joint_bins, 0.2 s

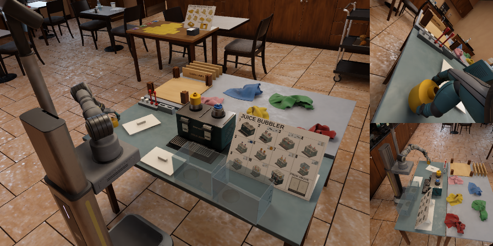R joints -71 68 -15 65 -28 55 113, 394 410 38, 0 1 -100, 87 -50 0, 55, tips 13 7 105, 18 75 105, 3 75 105. Torso joints 574. Base. Camera -487 -956 1005, 64 53 -55, 60 -79 -7

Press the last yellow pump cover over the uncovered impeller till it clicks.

128 125 128 131 128 128 127 128 128 128 128 128 128 128 128 128 128 128 128 128 128
